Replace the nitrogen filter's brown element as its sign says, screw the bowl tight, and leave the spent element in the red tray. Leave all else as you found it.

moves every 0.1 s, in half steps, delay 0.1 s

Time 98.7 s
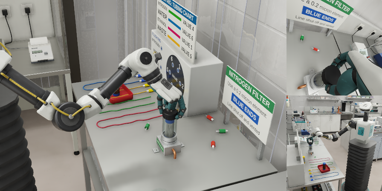C531 R527676517501600501586500449047t515515624i524577625m506576625r490542556l478542551e441662494

R497496501499598502500
R497496501498590499500
R497496501498576499500t505533492i499486498m500486496
R496496500499556502500t506531492i499487497
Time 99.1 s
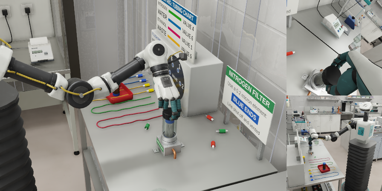C531 R527676518501600500529500404047t513515624i524576625m506577625r490543556l478542551e446651516

R496496500499534502500
R496496500499514502500t507529493i498488497m500487496
Ri498488498
hold
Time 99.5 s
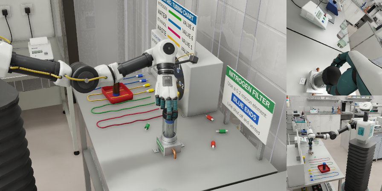C531 R527676518501600499501499400047t513515624i524576625m506577625r490543556l478542551e449642522

Rt507530493
Rt503516498i499493499m500493498
Rt499500500i500499500m500499500
R497496501500498500500t499498500i500502500m500502500
